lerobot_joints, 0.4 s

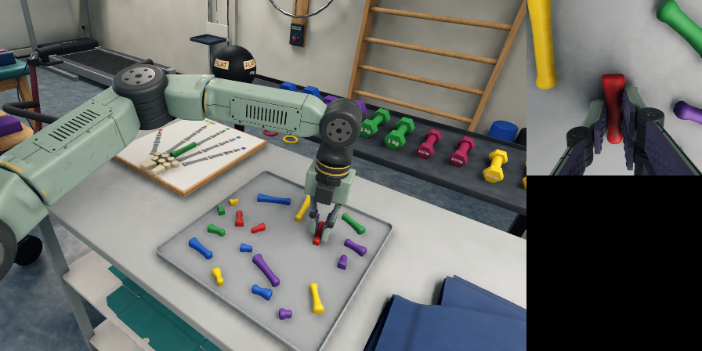R joints -14 104 93 84 76 89 -84, 729 -278 25, 0 0 -100, 23 -97 0, 14. Torso joints 567. Base. Camera 212 -480 511, 68 47 -55, 59 -80 5
{"j1.pos": -13.6, "j2.pos": 104.2, "j3.pos": 93.1, "j4.pos": 84.2, "j5.pos": 75.7, "j6.pos": 88.6, "j7.pos": -83.6, "grip.pos": 12, "t1.pos": 567.3, "forward.pos": 0.0, "left.pos": 0.0, "turn_left.pos": 0.0}

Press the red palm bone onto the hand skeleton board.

{"j1.pos": -13.4, "j2.pos": 106.3, "j3.pos": 91.4, "j4.pos": 82.9, "j5.pos": 73.8, "j6.pos": 90.8, "j7.pos": -82.9, "grip.pos": 0, "t1.pos": 567.3, "forward.pos": -0.2, "left.pos": -0.1, "turn_left.pos": 0.0}
